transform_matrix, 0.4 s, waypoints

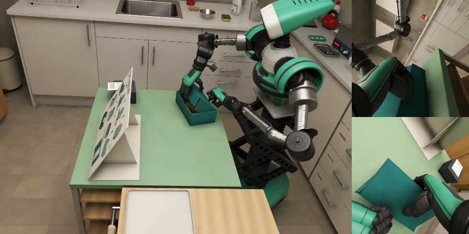R 445 -20 903, -32 -9 -94, 90 26 -33, 62, tips 15 8 124, 21 91 126, 4 79 125, -13 85 121, -28 89 109. L 359 -20 863, 48 -49 -73, -1 82 -57, 0, tips 21 -45 81, 17 -49 125, 6 -43 74, -10 -40 66, -22 -39 59. Base. Camera 814 1175 1683, -19 -78 -60, -98 17 9
right matrix: -0.278 0.905 -0.323 0.445 0.960 0.264 -0.090 -0.020 0.004 -0.335 -0.942 0.903; gripper: 0.062; thumb: 0.015 0.008 0.124; index: 0.021 0.091 0.126; middle: 0.004 0.079 0.125; ring: -0.013 0.085 0.121; little: -0.028 0.089 0.109
left matrix: -0.876 -0.012 0.482 0.359 -0.282 0.824 -0.491 -0.020 -0.392 -0.566 -0.725 0.863; gripper: 0.000; thumb: 0.021 -0.045 0.081; index: 0.017 -0.049 0.125; middle: 0.006 -0.043 0.074; ring: -0.010 -0.040 0.066; little: -0.022 -0.039 0.059
base: 0.000 0.000 0.000

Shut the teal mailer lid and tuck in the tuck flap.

right matrix: -0.280 0.933 -0.225 0.451 0.960 0.273 -0.058 -0.019 0.007 -0.233 -0.973 0.895; gripper: 0.044; thumb: 0.017 0.036 0.120; index: 0.021 0.081 0.127; middle: 0.004 0.076 0.124; ring: -0.013 0.082 0.121; little: -0.028 0.088 0.109
left matrix: -0.877 -0.013 0.480 0.360 -0.282 0.824 -0.492 -0.020 -0.389 -0.566 -0.727 0.862
